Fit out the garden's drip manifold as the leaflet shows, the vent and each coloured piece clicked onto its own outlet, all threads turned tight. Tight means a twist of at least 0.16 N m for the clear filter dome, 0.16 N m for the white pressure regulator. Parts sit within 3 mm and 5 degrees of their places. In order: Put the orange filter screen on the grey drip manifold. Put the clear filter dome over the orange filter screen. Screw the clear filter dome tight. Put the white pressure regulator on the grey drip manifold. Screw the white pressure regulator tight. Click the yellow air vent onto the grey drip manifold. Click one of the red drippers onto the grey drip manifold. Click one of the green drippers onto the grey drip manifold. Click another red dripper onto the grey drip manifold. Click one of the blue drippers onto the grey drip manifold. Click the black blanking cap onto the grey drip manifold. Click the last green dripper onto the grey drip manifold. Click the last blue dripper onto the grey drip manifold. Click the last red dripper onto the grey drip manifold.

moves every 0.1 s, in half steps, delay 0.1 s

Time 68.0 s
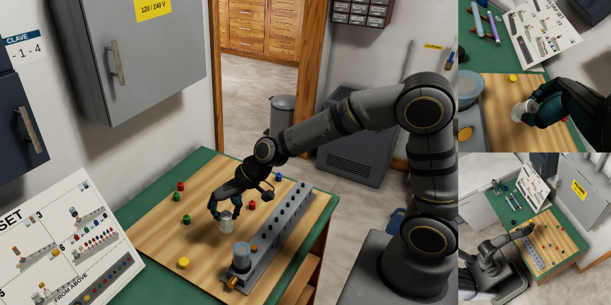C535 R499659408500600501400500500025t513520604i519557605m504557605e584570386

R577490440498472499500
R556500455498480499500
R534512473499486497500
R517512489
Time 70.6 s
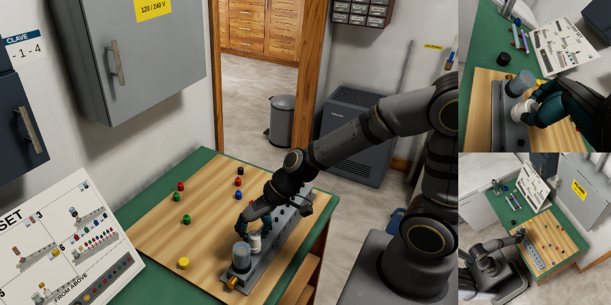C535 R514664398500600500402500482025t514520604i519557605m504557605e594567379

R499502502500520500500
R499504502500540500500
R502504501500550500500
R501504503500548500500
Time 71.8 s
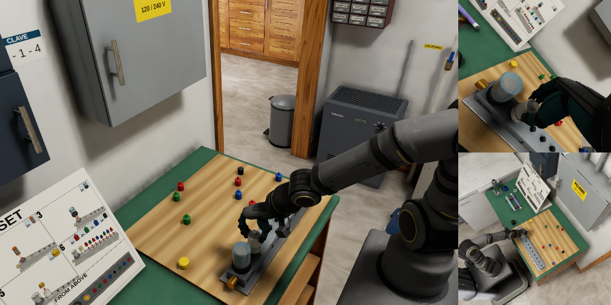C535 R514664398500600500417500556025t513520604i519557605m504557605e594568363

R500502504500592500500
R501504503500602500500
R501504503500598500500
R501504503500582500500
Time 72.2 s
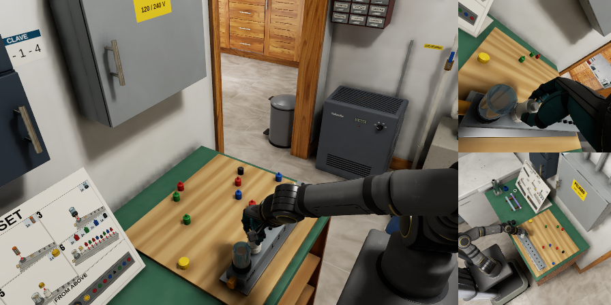C535 R514664398500600500462500593025t514520604i519557605m504557605e587580340

R501504503500560500500
R501504503498532499500
hold
R501502503500502500500
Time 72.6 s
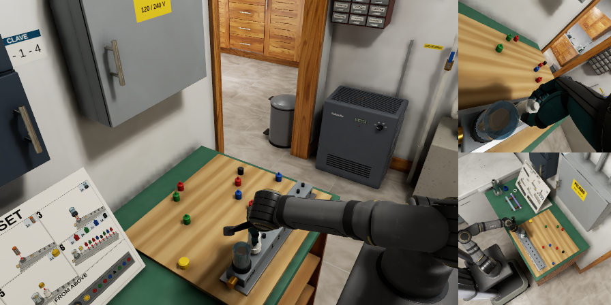C535 R514664398500600500496500600025t514520604i519557605m504557605e579590331

hold
hold
Re502492507
Re502484516
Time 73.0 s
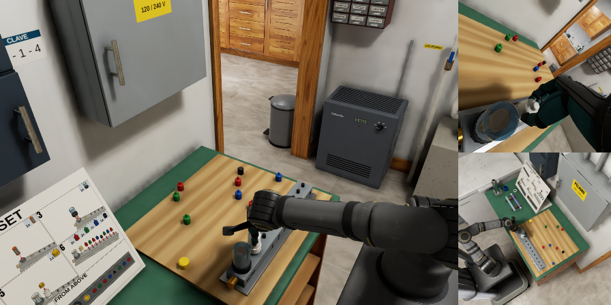C535 R514664398500600501497499600025t514520604i519557605m504557605e579590331

Re504476523
Rt501513497i499492498m500496499
Rt500502500i500499500m500499500e501486513
Rt500499500i500501500m500501500
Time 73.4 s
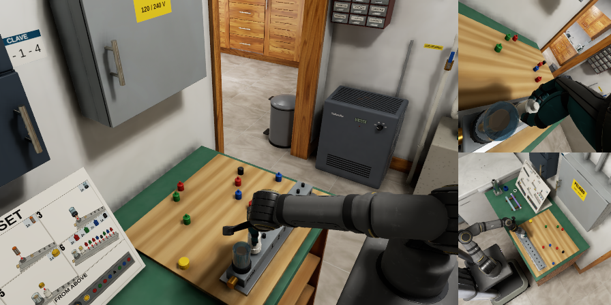C535 R514664398500600500497500600025t514519605i519557605m504557605e579587334

Rt500499500i500502500m500502500
Rt500499500i500502500m500503500
Rt500498500i500502500m500503500
Rt500495500i500506500m500505500
Rt499496500i499505500
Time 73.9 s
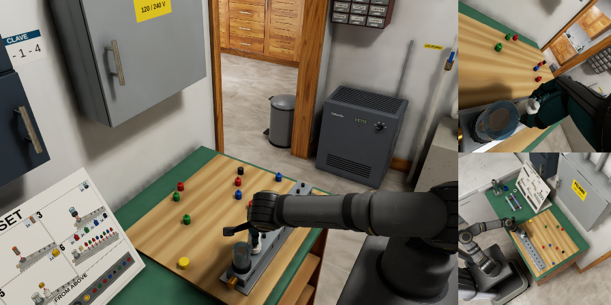C535 R514664398500600500497500600030t514517605i519560605m504560605e579586335

Rt499498500i499503500
hold
hold
Rt500501500
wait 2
R499496502498492499500
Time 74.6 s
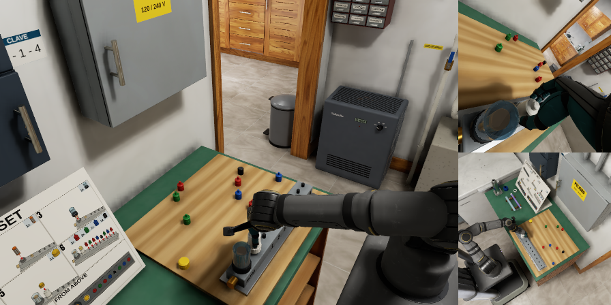C535 R514664398500600500497500600037t513514605i518564605m504564605e579586335

R499488502498470499500
R501480503500444500500
R501470503500416500500
R501470503500398500500
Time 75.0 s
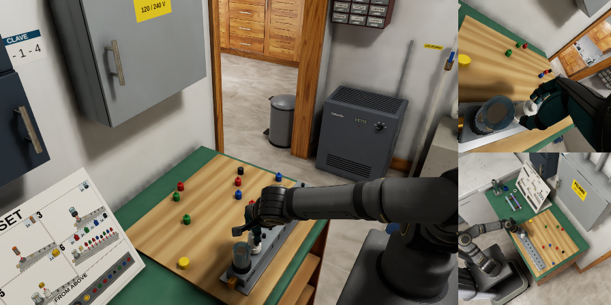C535 R514662398500600500473500596037t513515605i518564605m504564605e583582338

R499482502500390500500
R500496500500396500500
R502502501500412500500e539468614
R501504503500428500500
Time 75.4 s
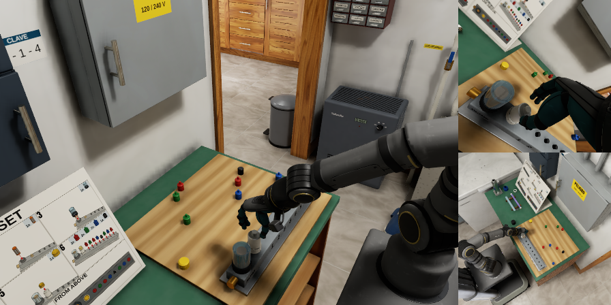C535 R514658397500600500418500558037t513515605i518564605m504564605e597569358

R500502504500436500500
R501502503500438500500
R501502503500436500500
R499500502500434500500
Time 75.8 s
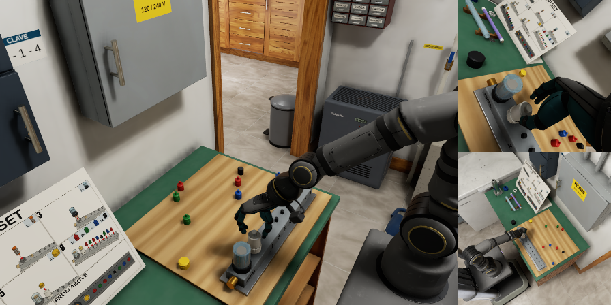C535 R514659397500600500402500519037t513515605i518564605m504564605e600567373

R499498504500428500500
R499498504499414502500
R499498502499398502500
R499498502499388502500
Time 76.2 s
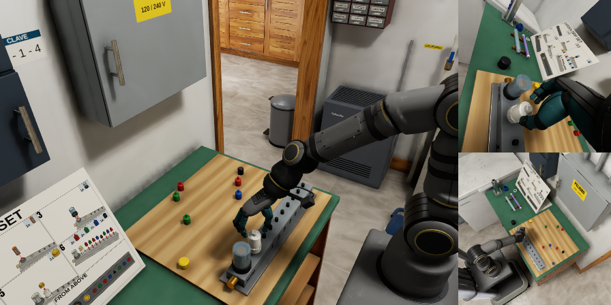C535 R514659398501600500405500470037t513515605i518564605m504564605e596567378

R501498503500384500500
R500500504500384500500e426526551
R502502505500384500500
R501500503500384500500
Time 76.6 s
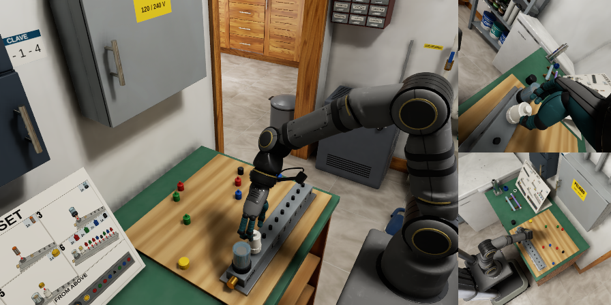C535 R514659398500600500451500413037t513515605i518564605m504564605e583570386

R501500503500384500500
R501504503500384500500
R501508503501386498500
R502508501501404498500
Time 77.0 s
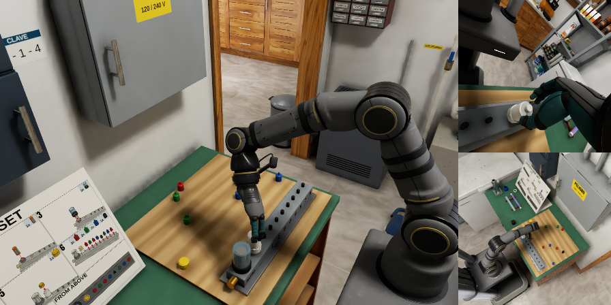C535 R514659398499600500524500403037t513515605i518564605m504564605e571577393

R500504500501426498500
R499502502500458500500
R499500502500480500500
hold
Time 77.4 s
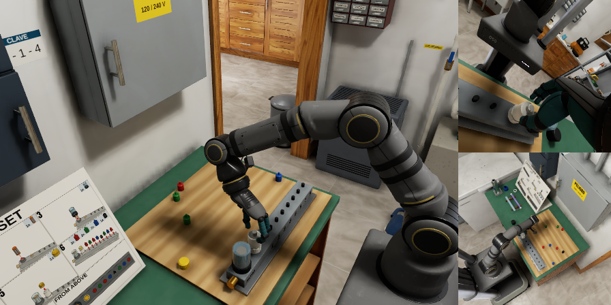C535 R514660398500600500563500422037t513515605i518564605m504564605e563582394

hold
R502500501
Rt500503500i500497500m500498500
Rt500506500i500494500m500495500
hold
Rt500505500i500494500m500495500
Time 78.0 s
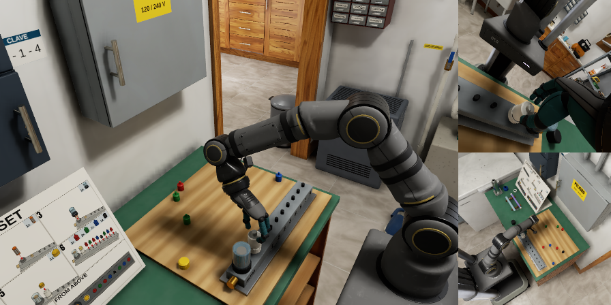C535 R514660398500600500563500423033t513517605i518561606m504562605e563582394

Rt500505500i500494500m500495500
Rt500505500i500494500m500495500
Rt500505500i500494500m500495500
Rt500505500i500494500m500499500
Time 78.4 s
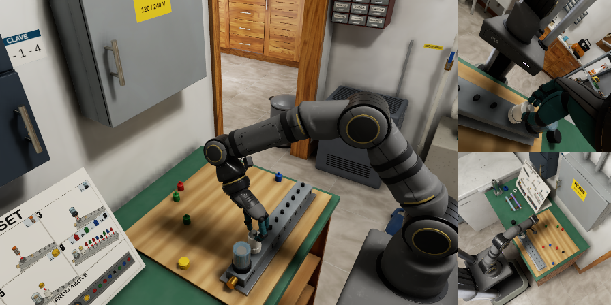C535 R514660398500600500563500423020t513523605i518554606m504556605e563582394

Rt499505500i500494500
Rt499506499i500498499
Rm500501500
Rt500507498i499493498m500498499
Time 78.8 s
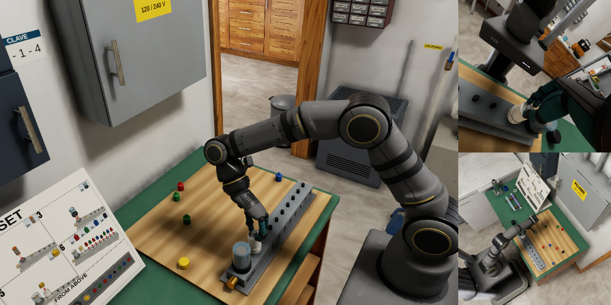C535 R514660398500600500563500423014t513527605i518552606m504555605e563582394

R499500502500504500500t501507498i499491498m500497499
R500500500500522500500
R500502500500548500500
R500502500500580500500
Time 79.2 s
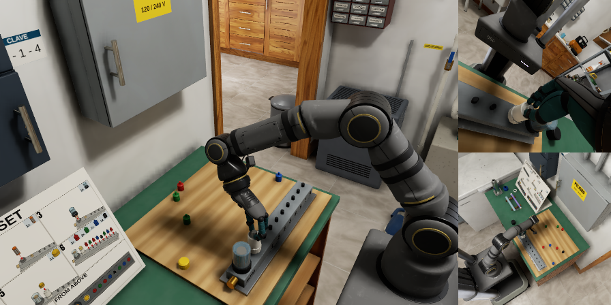C535 R514660398500600500557500418011t513528605i518551606m504553605e564582394

R500502500500604500500
R500502500500620500500
R498502499499626502500
R498502499499626502500
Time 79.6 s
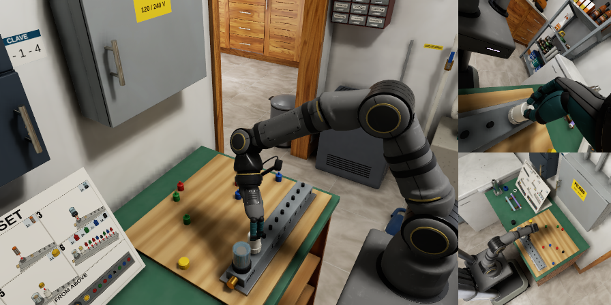C535 R515660398501600500494500400011t512528605i518551606m504552604e572577393

R497502501500626500500
R497502501500624500500
R499502502500624500500
R499502502500620500500
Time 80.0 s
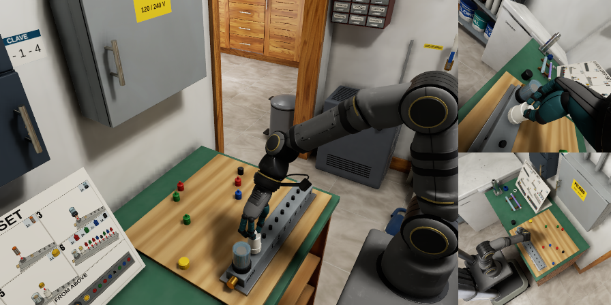C535 R514660397500600500423500436011t513528605i518551606m504552604e586569386

R499504502501616498500
R501502503501598498500
R501502503502576501500
R500504504502558501500
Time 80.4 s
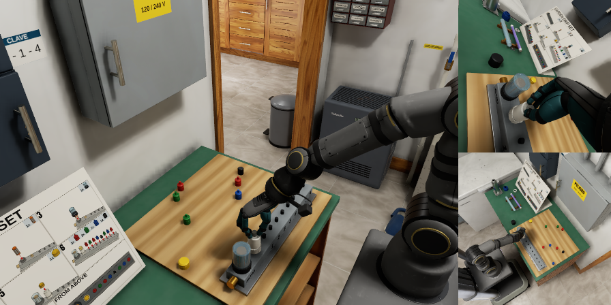C535 R514660397501600499400501502010t512529604i519552607m504552604e598567377

R499502504500552500500
R499502504500552500500
R499502502500556500500
R499502502501560498500e484508442
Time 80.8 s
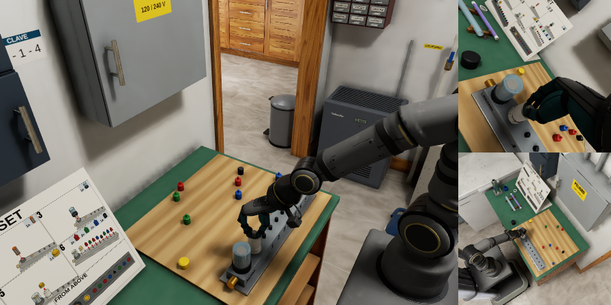C535 R514660397499600500407500536010t513529604i519551606m504552604e600567371

R500502504501562498500
R500502504501566498500
R500500504500586500500
R500500504500608500500
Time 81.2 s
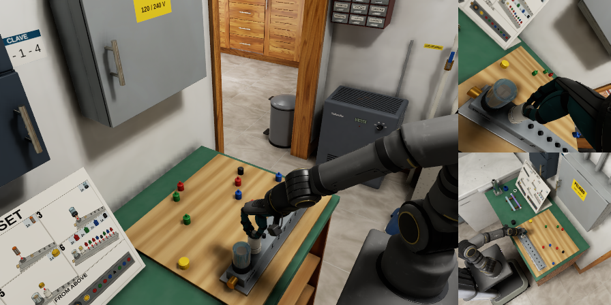C535 R514660397500600500429500570010t513529604i518551606m504552604e596569360

R500502504500622500500t500507498i499493498m500499500
R499502504498624499500t501509497i499494498m500498500
R500502504498624499500t502510497i499494498
R502502505498624499500t503512497i499494498
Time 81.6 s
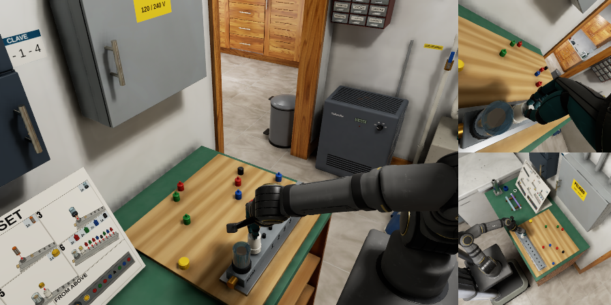C535 R513660398500600500498500600008t511529604i518547605m504551605e583579342

R503502503500624500500t504513496i499493497m500498499e400568493
R503502503500624500500
R503502503498624499500t505514495i499492497
R504502501497624501500e417544553
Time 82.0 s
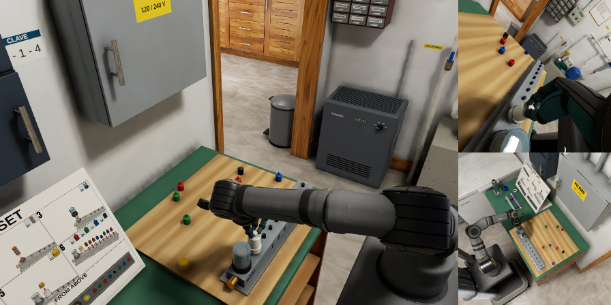C535 R513660398500600501571499571007t511529604i518547605m504550604e565592339

R504502501497626501500t505516494i499491497m500498499
R504502501499626502500e442528565
R503502499498624499500
R503502499498620499500
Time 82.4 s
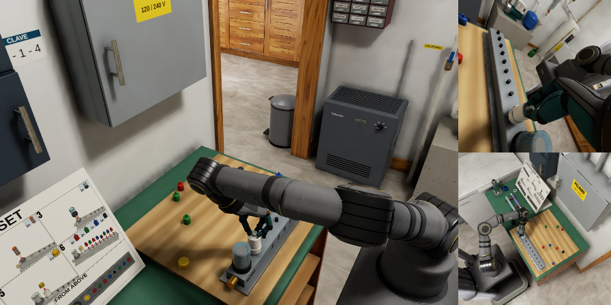C535 R514661399500600501600500497006t511529604i518546605m504550604e551599350

R503502499497600501500
R501502498499576502500t507516494
R501502498499544502500
hold
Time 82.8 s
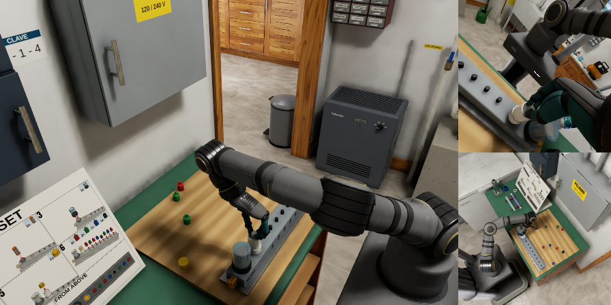C535 R514661398501600500580500441006t510529604i517546605m503550604e546602358

R499502497499504502500
Re502494501
hold
hold
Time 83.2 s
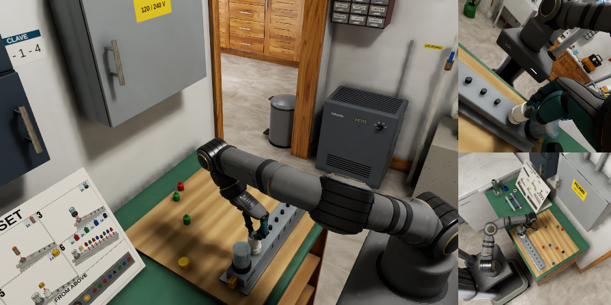C535 R514661398501600500577499437006t511529604i517546605m503550604e546602358

hold
Rt506513496i500494498
Rt502504499i500498499m500499500
Rt500499500i500501500m500501500
Rt500499500i499502500m500502500
Rt500498500i499503500m500503500
Rt500498500i500504500m500503500
Rt501495500i500509501m500506501
